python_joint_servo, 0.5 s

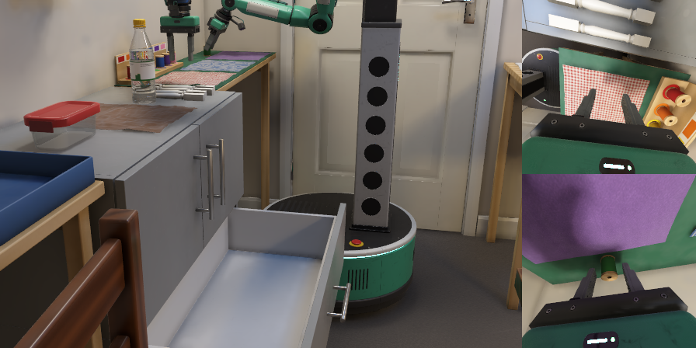R joints 6 27 -5 101 23 -76 10, 589 -374 839, 47 0 -88, 0 100 0, 50. L joints 53 58 -79 114 64 -79 -33, 470 289 885, 0 1 -100, 100 1 0, 49. Torso joints 748. Base. Camera -172 2040 1127, 21 -92 -32, -98 -22 0
right.servo_j([0.111, 0.465, -0.095, 1.762, 0.400, -1.326, 0.175])
right.gripper.move(0.050)
left.servo_j([0.929, 1.017, -1.387, 1.992, 1.111, -1.380, -0.568])
left.gripper.move(0.049)
torso.move(0.748)
base.move(0.000, 0.000, 0.000)

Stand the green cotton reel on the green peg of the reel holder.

right.servo_j([0.121, 0.455, -0.105, 1.722, 0.393, -1.296, 0.166])
